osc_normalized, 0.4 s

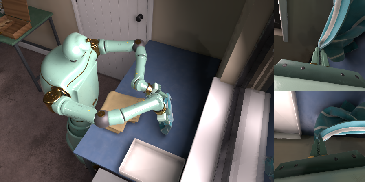R 690 -75 224, 39 10 -92, -26 97 0, 4. L 634 110 216, 83 21 -51, -49 -13 -86, 5. Base. Camera 734 -777 1338, -20 60 -77, 95 32 0

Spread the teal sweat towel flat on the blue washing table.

[-0.081, 0.008, -0.312, -0.018, 0.083, -0.082, 1.00, -0.005, 0.011, -0.319, 0.018, -0.088, -0.090, 0.92, 0.000, 0.000, 0.000]
